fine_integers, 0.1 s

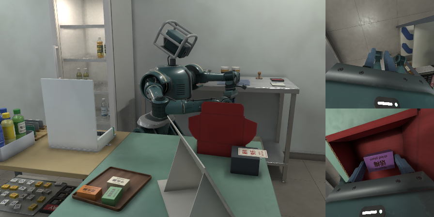R 527 -255 29, 12 3 -99, 30 -95 0, 82. L 361 187 88, 15 0 -99, 0 -100 0, 25. Base. Camera 1017 -1452 559, -57 78 -26, 81 59 -1
52688,-25544,2881,-30843,-4684,-1891,8188,36132,18737,8803,31297,-60,2420,2493,0,0,0

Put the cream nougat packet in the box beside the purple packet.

52647,-25590,6570,-30841,-4678,-1913,8166,36141,18726,8817,31297,-61,2423,2493,-1,-2,5
